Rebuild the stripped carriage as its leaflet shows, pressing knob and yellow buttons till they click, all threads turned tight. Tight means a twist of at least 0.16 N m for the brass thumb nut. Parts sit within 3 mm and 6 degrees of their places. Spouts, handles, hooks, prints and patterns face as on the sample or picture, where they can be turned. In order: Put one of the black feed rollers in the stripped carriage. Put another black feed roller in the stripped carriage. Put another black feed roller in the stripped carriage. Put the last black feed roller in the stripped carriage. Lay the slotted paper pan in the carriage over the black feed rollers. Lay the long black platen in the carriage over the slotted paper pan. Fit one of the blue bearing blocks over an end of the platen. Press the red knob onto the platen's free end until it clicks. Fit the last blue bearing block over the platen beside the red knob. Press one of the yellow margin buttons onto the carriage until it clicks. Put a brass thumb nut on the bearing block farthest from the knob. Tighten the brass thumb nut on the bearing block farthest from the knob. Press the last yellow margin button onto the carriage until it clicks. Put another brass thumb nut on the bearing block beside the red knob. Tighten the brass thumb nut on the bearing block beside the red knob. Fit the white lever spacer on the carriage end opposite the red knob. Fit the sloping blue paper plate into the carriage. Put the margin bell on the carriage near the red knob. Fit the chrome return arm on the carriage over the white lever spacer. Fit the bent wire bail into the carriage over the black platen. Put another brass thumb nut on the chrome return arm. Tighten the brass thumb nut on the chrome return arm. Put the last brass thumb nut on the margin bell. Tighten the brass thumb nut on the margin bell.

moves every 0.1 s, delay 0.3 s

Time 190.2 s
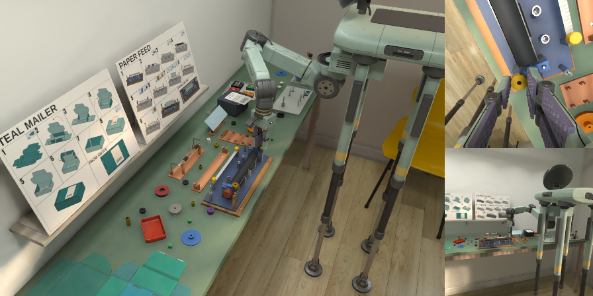C537 R537735565501600500449500586022e532667654

R498500500500552501500e499504501
R498500500500552500500
R499500500500551500500e501496500
R499500500500551501500e499502501
R499500501500543501500
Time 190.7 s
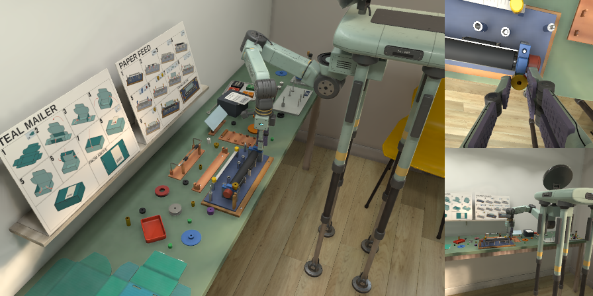C537 R537735564501600500543500590022e532668654

R499500501500533500500
R499500501500519500500
hold
hold
R499500501500487500510
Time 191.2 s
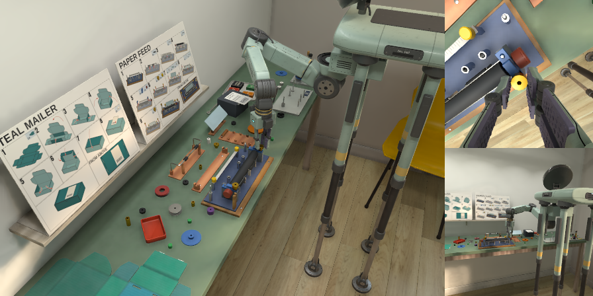C537 R537735564500600500591500542022e532665654

R499500501500473500507
R500500500500460500500e494517500
R501500499500452501500
R500500499500449501500
R500500500500448500500
